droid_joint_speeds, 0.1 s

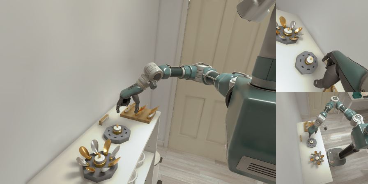R joints 82 63 -79 120 69 -60 29, 516 -140 113, 6 0 -100, 85 53 5, 47, tips 15 4 124, 15 90 125, 6 44 75, -10 40 66, -22 40 59. Torso joints 847. Camera 192 500 490, 37 -86 -36, -91 -41 6

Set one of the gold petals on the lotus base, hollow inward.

[-0.12, 0.68, 0.21, -0.33, 1.67, 0.28, -2.61, 0.68, 0.000, 0.040, 0.001, 0.000, -0.053, 0.004, 0.000, 0.000, 0.000, 0.000, 0.000, 0.000, 0.000, 0.000, 0.000, 0.000]
